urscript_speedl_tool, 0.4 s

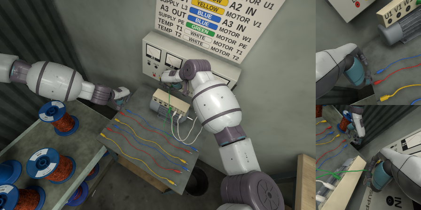R 123 656 522, 20 96 19, -86 8 50, 0, tips 29 47 131, 30 67 134, 9 55 79. L -142 805 500, 0 100 0, -49 0 -87, 7, tips 24 -38 133, 26 -78 135, 9 -54 92. Base. Camera 879, 7 85 53, 100 -8 0

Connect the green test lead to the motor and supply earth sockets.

speedl(in_tool([0.026, 0.001, -0.013, 0.00, 0.00, 0.00]), a=5) # right
rq_move(255) # right
set_thumb([0.000, 0.000, 0.000]) # right
set_index([0.000, 0.000, 0.000]) # right
set_middle([0.000, 0.000, 0.000]) # right
speedl(in_tool([0.000, 0.000, 0.000, 0.00, 0.00, 0.00]), a=5) # left
rq_move(239) # left
set_thumb([0.000, 0.000, 0.000]) # left
set_index([0.000, 0.000, 0.000]) # left
set_middle([0.000, 0.000, 0.000]) # left
set_base([0.001, 0.000, 0.001])
